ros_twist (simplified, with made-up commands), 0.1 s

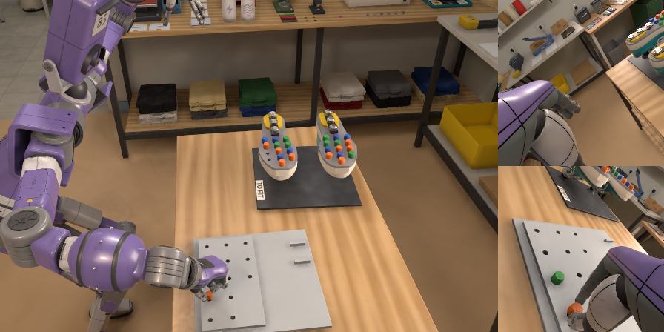R 459 -523 42, 2 2 -100, 74 67 3, 5, tips 15 32 124, 16 59 125, 7 44 69, -10 40 61. L 422 330 358, 0 0 -100, -100 0 0, 96, tips 15 12 123, 21 -106 124, 4 -106 125, -13 -107 122. Base. Camera 494 -1205 911, 7 79 -60, 100 -10 -1

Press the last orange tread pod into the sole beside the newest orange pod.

right_twist: {linear: {x: 0.044, y: 0.090, z: 0.082}, angular: {x: 0.00, y: 0.00, z: 0.00}}
right_gripper: {position: 0.000}
right_thumb: {thumb_x: 0.000, thumb_y: 0.000, thumb_z: 0.000}
right_index: {index_x: 0.000, index_y: 0.000, index_z: 0.000}
right_middle: {middle_x: 0.000, middle_y: 0.001, middle_z: -0.013}
right_ring: {ring_x: 0.000, ring_y: 0.000, ring_z: 0.000}
left_twist: {linear: {x: 0.000, y: 0.000, z: 0.000}, angular: {x: 0.00, y: 0.00, z: 0.00}}
left_gripper: {position: 0.096}
left_thumb: {thumb_x: 0.000, thumb_y: 0.000, thumb_z: 0.000}
left_index: {index_x: 0.000, index_y: 0.000, index_z: 0.000}
left_middle: {middle_x: 0.000, middle_y: 0.000, middle_z: 0.000}
left_ring: {ring_x: 0.000, ring_y: 0.000, ring_z: 0.000}
cmd_vel: {linear: {x: 0.000, y: 0.000}, angular: {z: 0.00}}
